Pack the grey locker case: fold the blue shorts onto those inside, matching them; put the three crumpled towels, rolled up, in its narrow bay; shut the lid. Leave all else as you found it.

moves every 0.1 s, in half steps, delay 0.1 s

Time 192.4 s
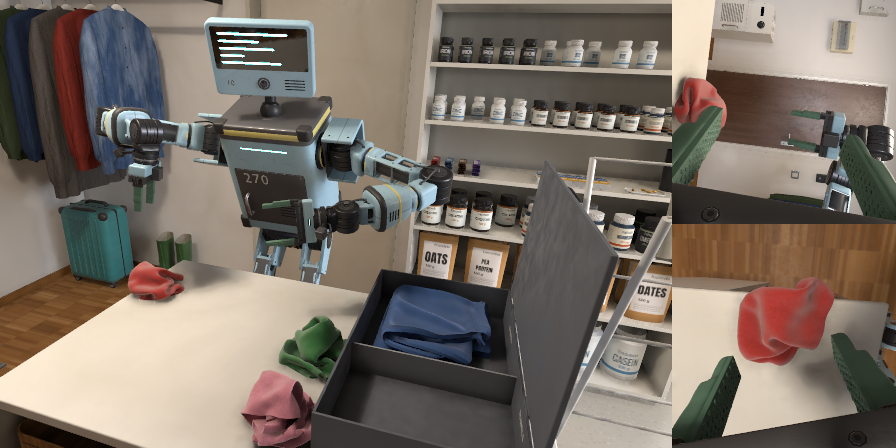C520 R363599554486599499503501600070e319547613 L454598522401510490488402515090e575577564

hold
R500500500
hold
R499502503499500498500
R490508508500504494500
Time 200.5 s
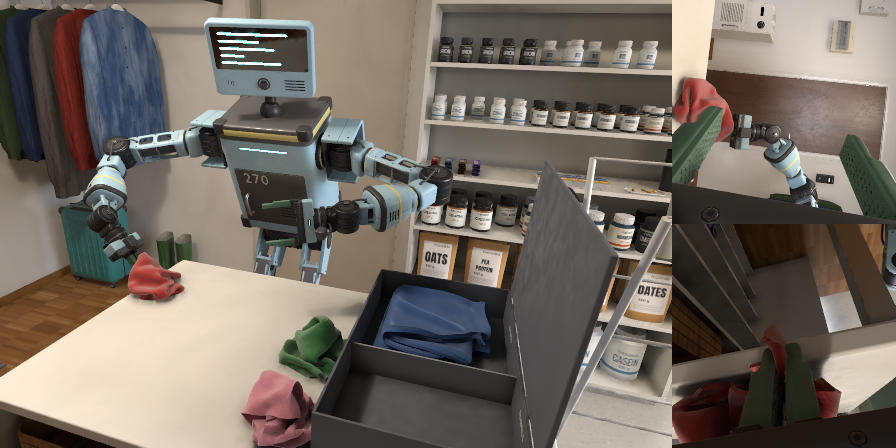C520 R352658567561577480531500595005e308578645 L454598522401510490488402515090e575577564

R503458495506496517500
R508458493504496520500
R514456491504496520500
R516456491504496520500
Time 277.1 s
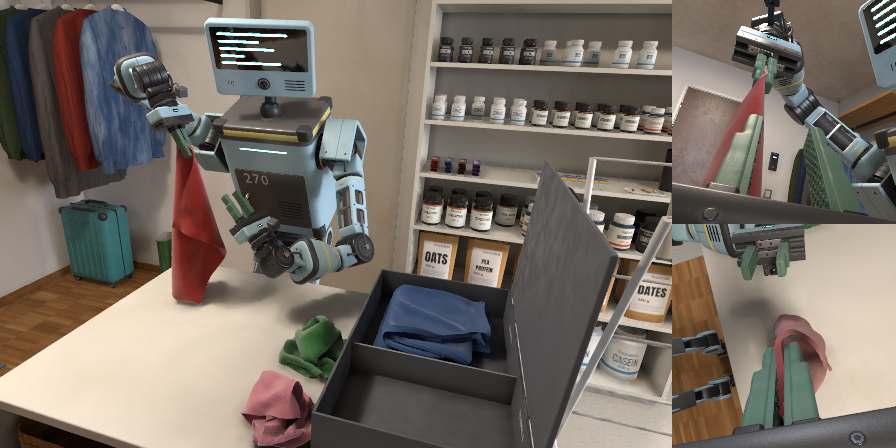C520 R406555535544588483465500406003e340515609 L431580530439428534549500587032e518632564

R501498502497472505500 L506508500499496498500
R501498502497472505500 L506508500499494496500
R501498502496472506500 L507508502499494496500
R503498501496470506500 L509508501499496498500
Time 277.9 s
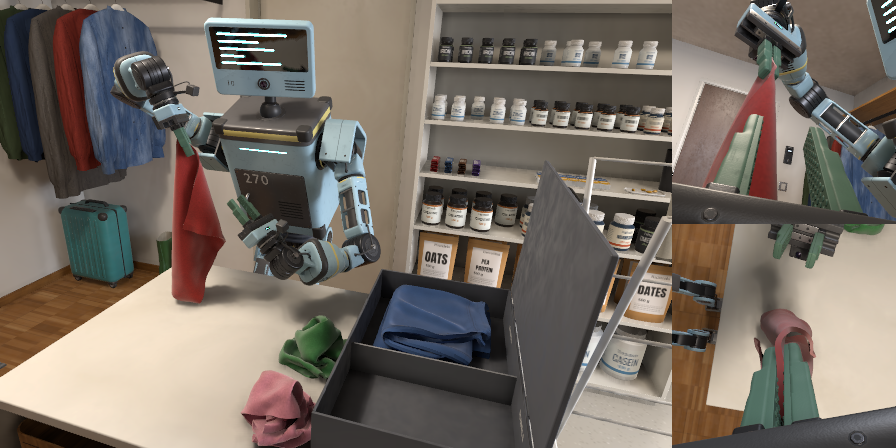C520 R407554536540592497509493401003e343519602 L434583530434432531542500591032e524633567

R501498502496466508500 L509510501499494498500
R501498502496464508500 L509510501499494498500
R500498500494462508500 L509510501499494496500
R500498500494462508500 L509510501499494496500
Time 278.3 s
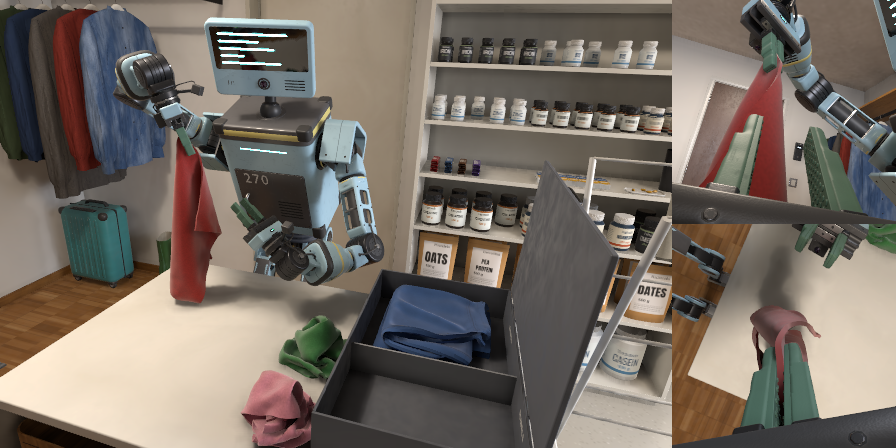C520 R407554536535593503535490407003e347520599 L436585530431433528538499592032e527634569

R501498502496462508500 L511512501499494496500
R501498502494462508500 L511512501499494496500
R500498500494462508500e520494491 L511510501499494496500
R500498500494462508500 L509510501499494496500
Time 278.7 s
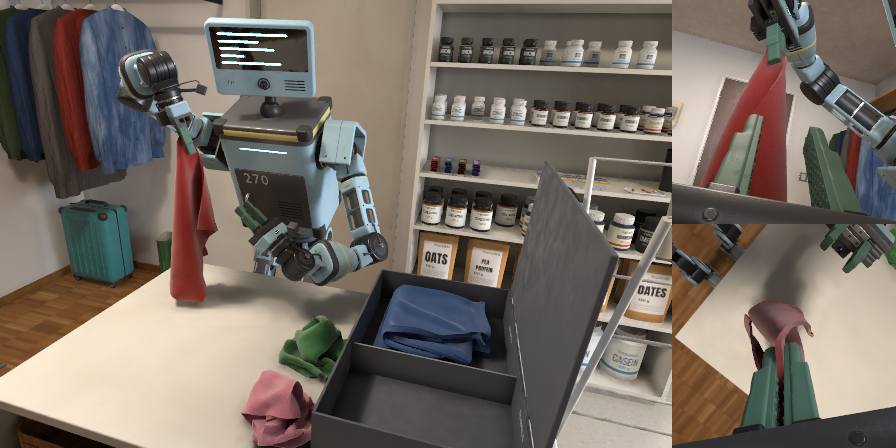C520 R407553537528596508560489421003e350521595 L438588530428436525534499594032e531634571

R500496500494464508500 L509510501499494498500
R498498501496464508500 L509512501499494498500
R500496500496464508500 L509510501499494496500
R500498500494466508500 L509508501499494496500
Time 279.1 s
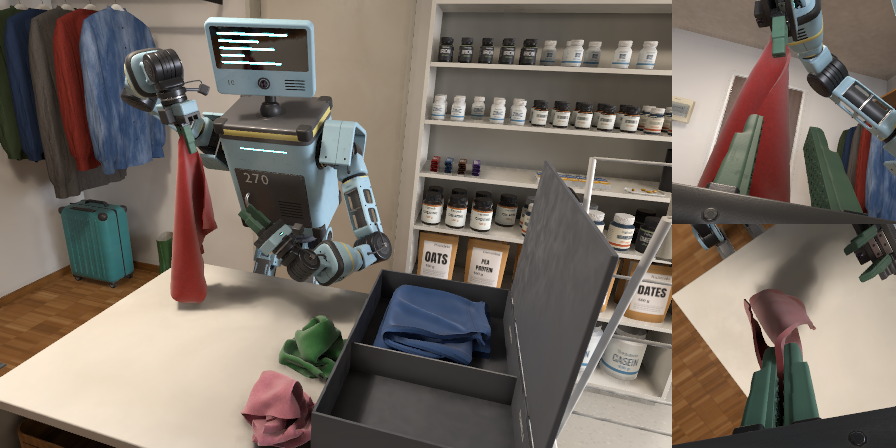C520 R407553537520597511580490441003e354520593 L440590531425437522529499596032e534634574

R500498500494466508500 L508510499499494496497
R500498500496468508500 L508510499
R499498498496470506500 L509508501499496498500
R499498498496470506500 L509508501499494498500
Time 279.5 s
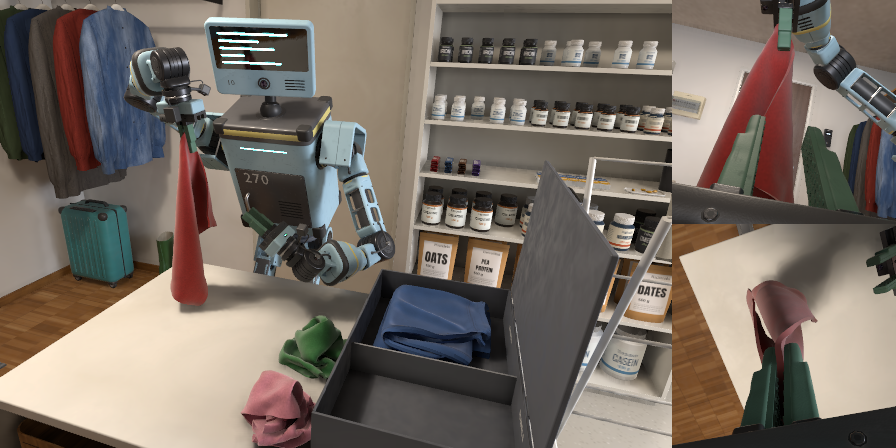C520 R407552537511599512593494464003e358520591 L442592531423440520525499597029e536634576

R500496500496470506500 L507508502499494496500
R500496500496470506500 L506508500499496496500
R499498498496472508500e511494501 L508508499499496498500
R499498498498474507500 L508508499499496498500
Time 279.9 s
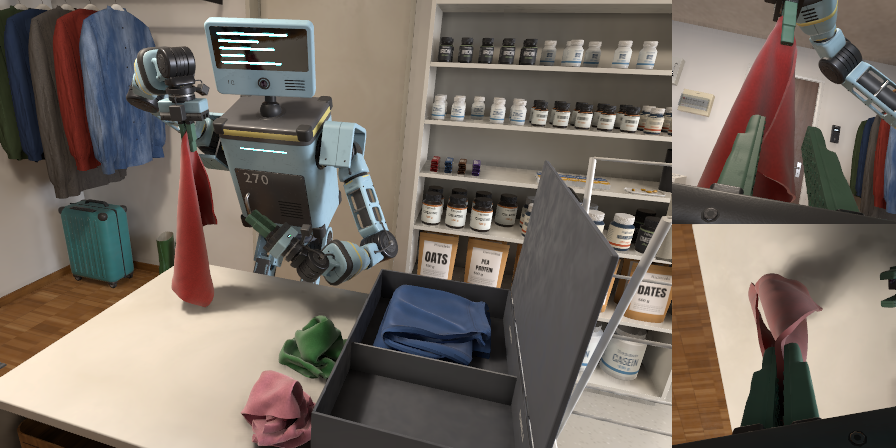C520 R407552536505599510599497486003e359520591 L444594531421442517521500598029e539634578

R500498500497476505500 L506508500499496498500
R500498500497484503500
hold
hold
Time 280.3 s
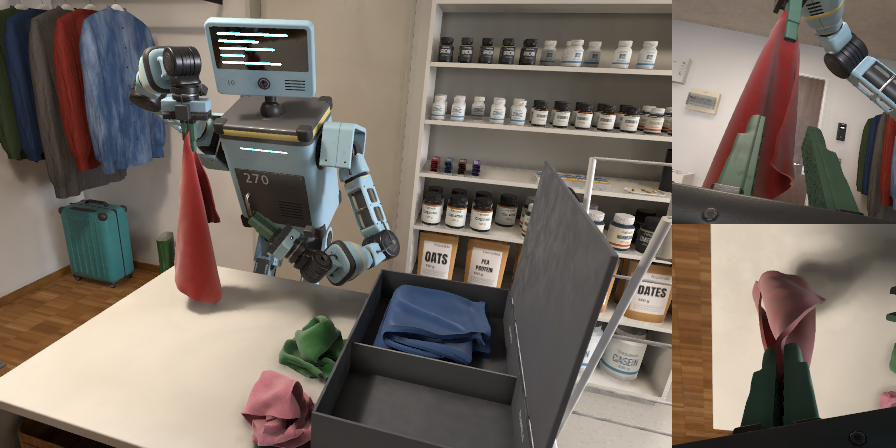C520 R407552536499600508600500502003e361519590 L445595531420443515519500598029e540634579

hold
hold
hold
hold
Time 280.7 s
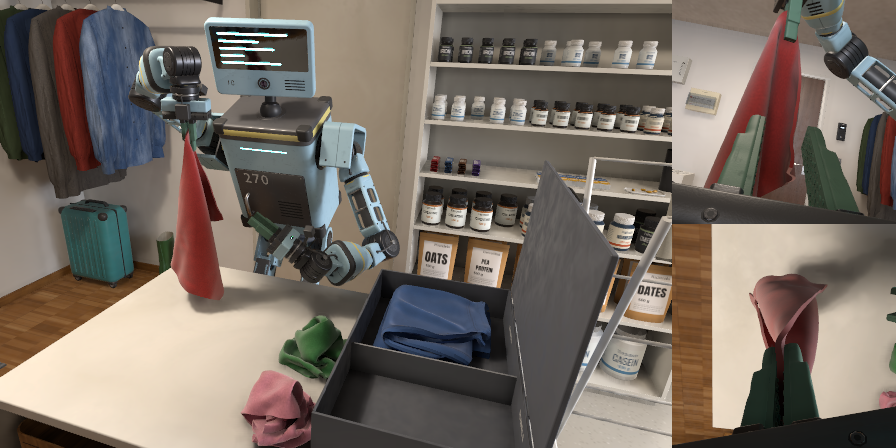C520 R407551536499600508600500502003e361519590 L445595531420443515519500598029e540634579

hold
hold
hold
hold
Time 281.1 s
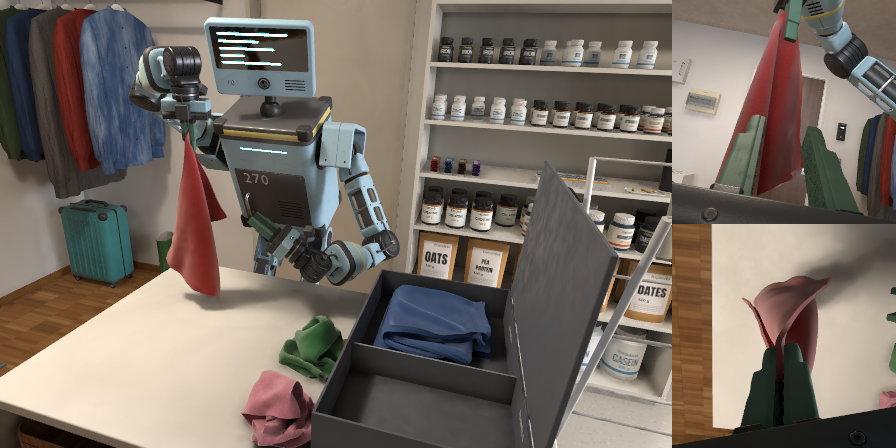C520 R407551536499600508600500502003e361519590 L445595531420443515519500598029e540634579

hold
hold
hold
hold
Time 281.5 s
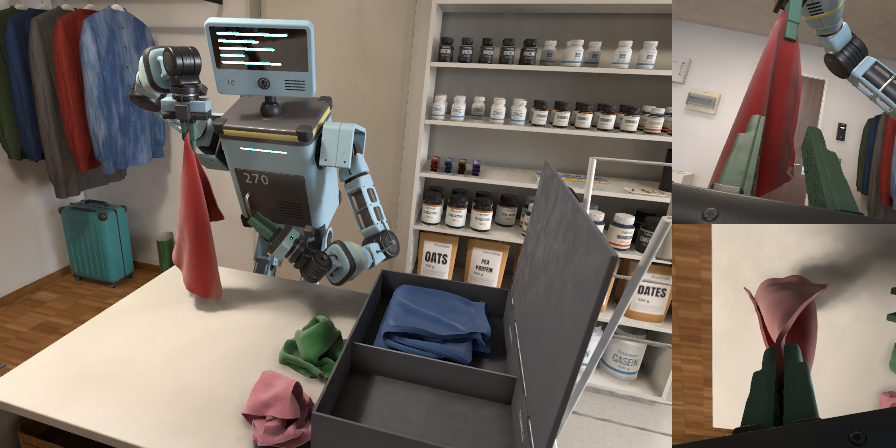C520 R407551536499600508600500502003e361519590 L445595531420442515519500598029e540634579

hold
hold
hold
hold
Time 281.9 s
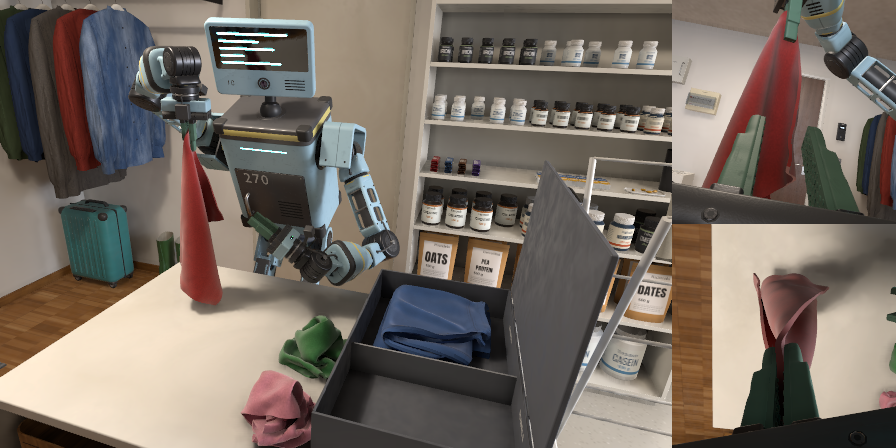C520 R407551536499600508600500502003e361519590 L445595531420442515519500598029e540634579

hold
hold
hold
hold
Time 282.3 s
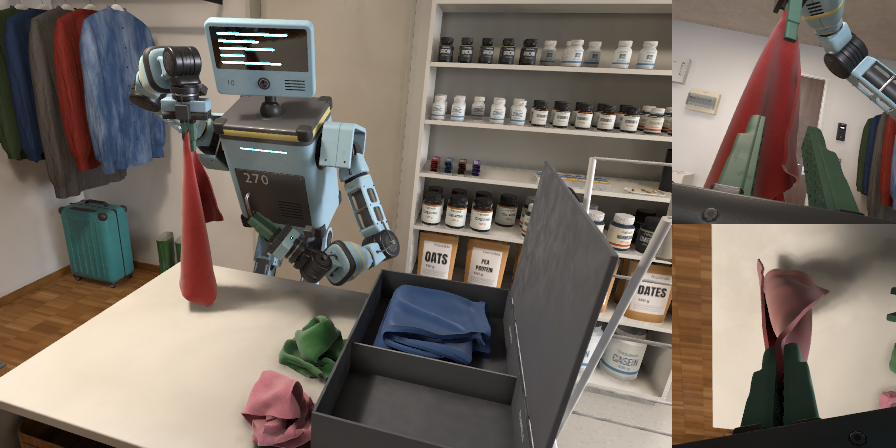C520 R407551536499600508600500502003e361519590 L445595531420442515519500598029e540634579

hold
hold
hold
hold
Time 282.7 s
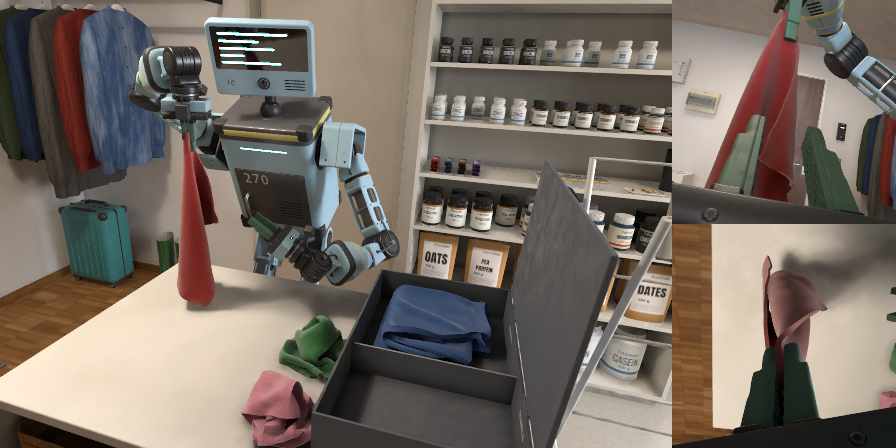C520 R407551536499600508600500502003e361519590 L445595531420443515519500598029e540634579

hold
hold
hold
hold
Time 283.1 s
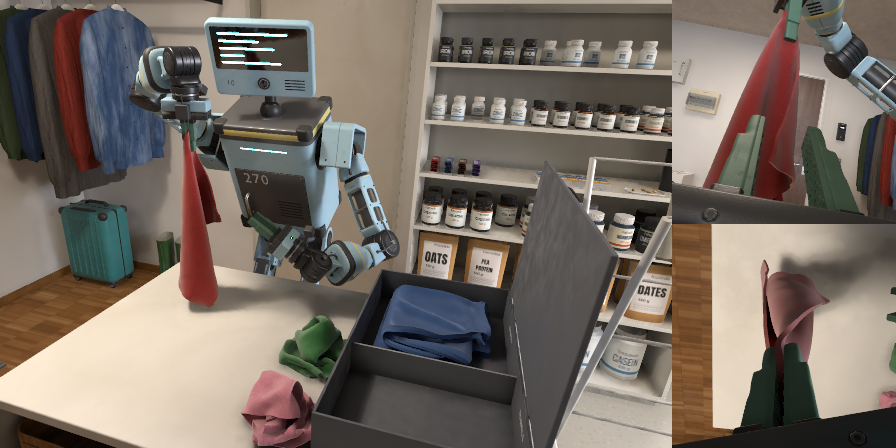C520 R407551536499600508600500502003e361519590 L445595531420443515519500598029e540634579

hold
hold
hold
hold
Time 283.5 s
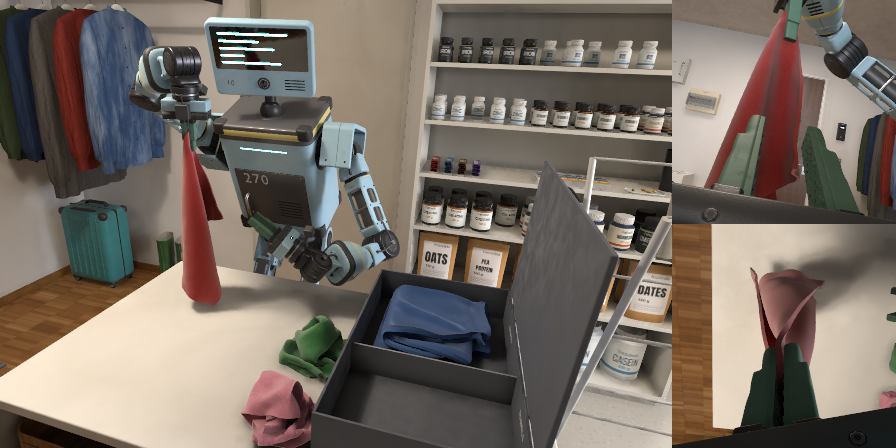C520 R407551536499600508600500502003e361519590 L445595531420443515519500598029e540634579

hold
hold
hold
hold
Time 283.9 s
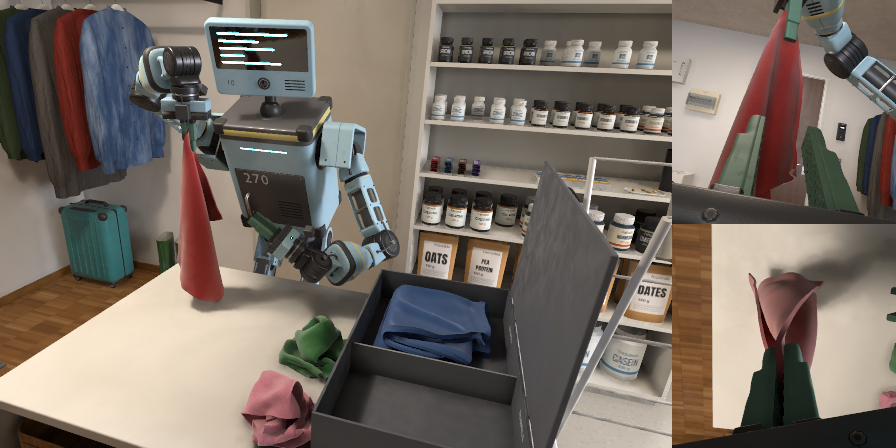C520 R407551536499600508600500502003e361519590 L445595531420443515519500598029e540634579

hold
hold
hold
hold
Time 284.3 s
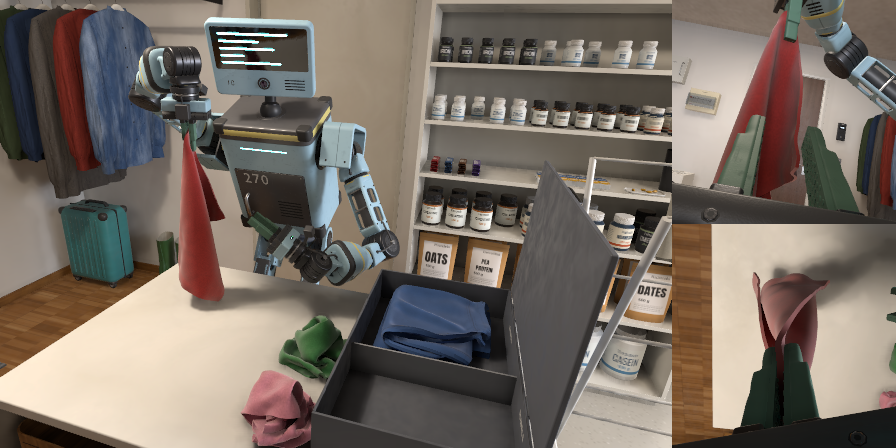C520 R407551536499600508600500502003e361519590 L445595531420443515519500598029e540634579

hold
hold
hold
hold
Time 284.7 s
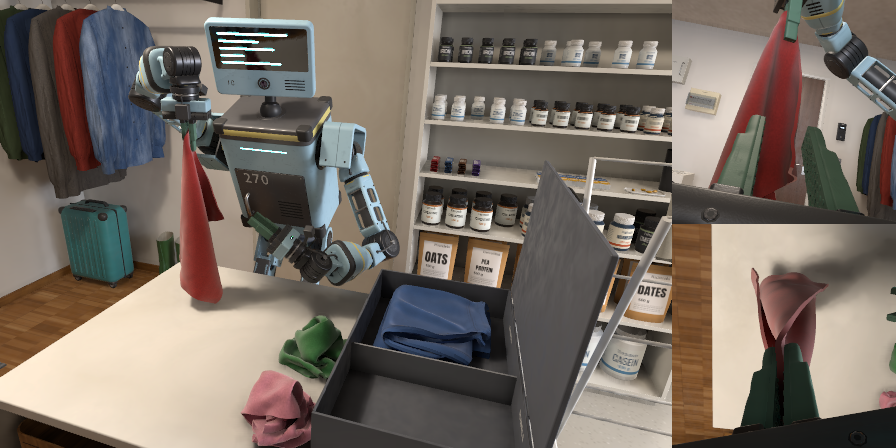C520 R407551536499600508600500502003e361519590 L445595531420442515519500598029e540634579

hold
hold
hold
hold
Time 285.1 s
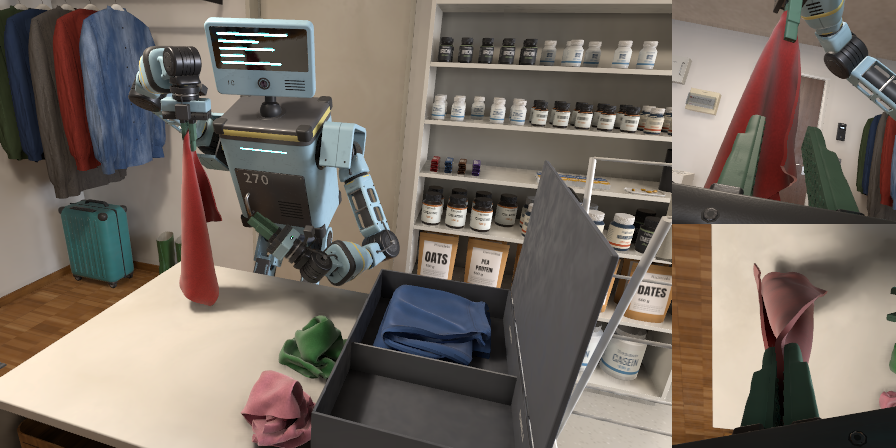C520 R407551536499600508600500502003e361519590 L445595531420443515519500598029e540634579

hold
hold
hold
hold
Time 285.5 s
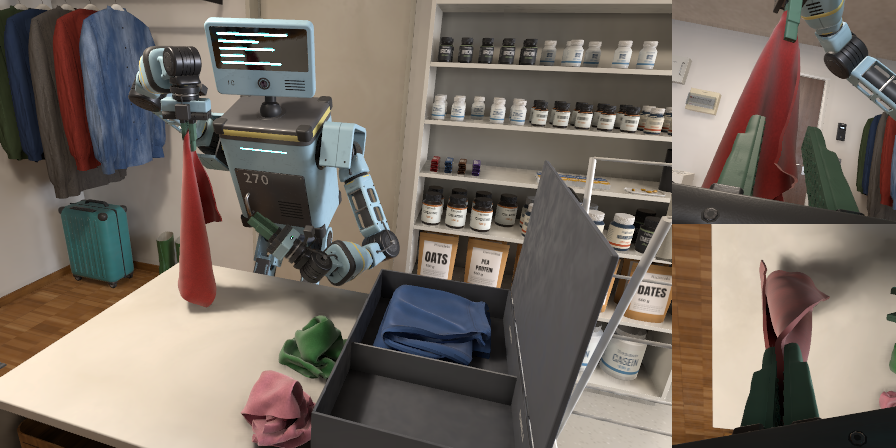C520 R407551536499600508600500502003e361519590 L445595531420443515519500598029e540634579

hold
hold
hold
hold
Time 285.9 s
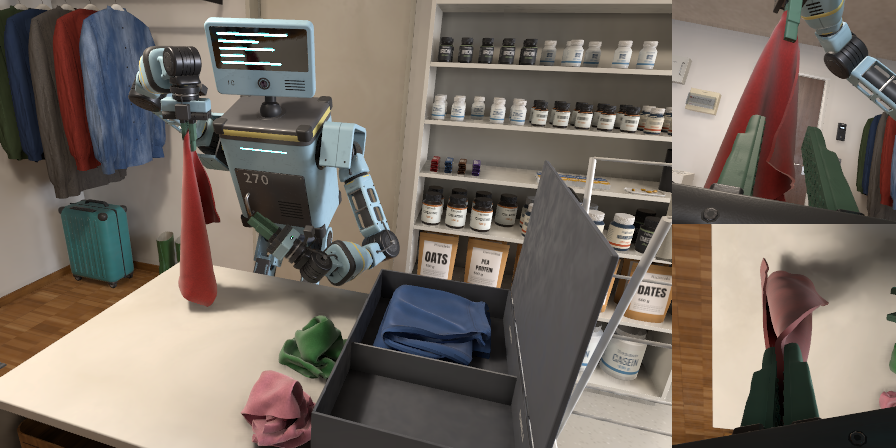C520 R407551536499600508600500502003e361519590 L445595531420443515519500598029e540634579

hold
hold
hold
hold
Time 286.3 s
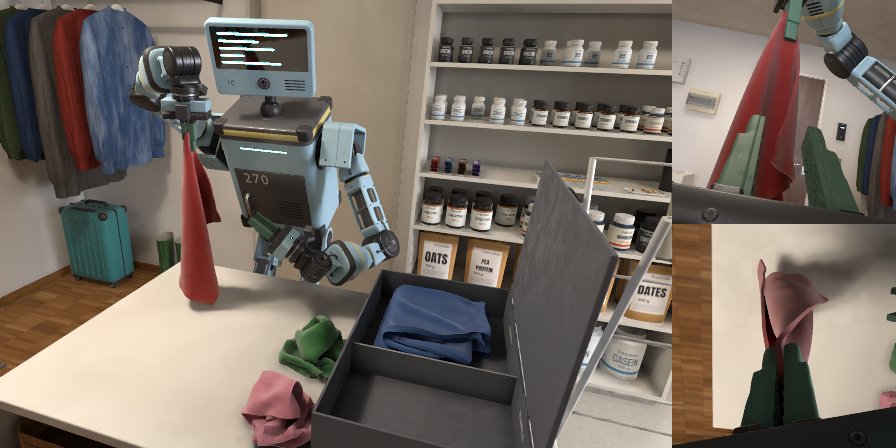C520 R407551536499600508600500502003e361519590 L445595531420443515519500598029e540634579

hold
hold
hold
hold
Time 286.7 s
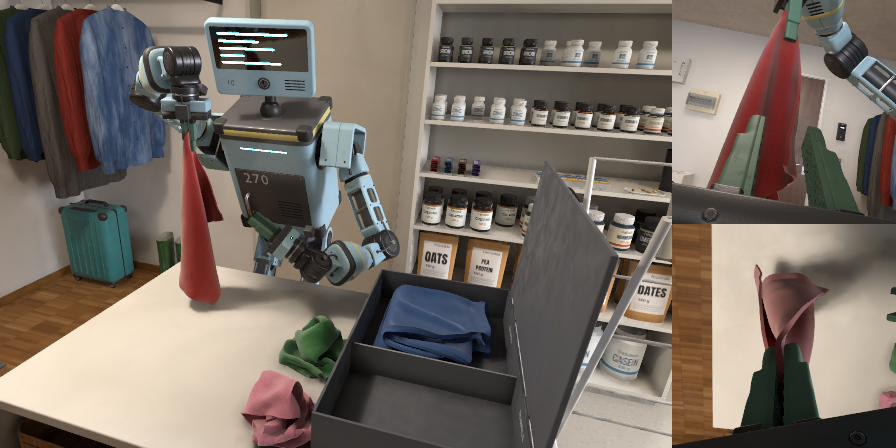C520 R407551536499600508600500502003e361519590 L445595531420443515519500598029e540634579

hold
hold
hold
hold
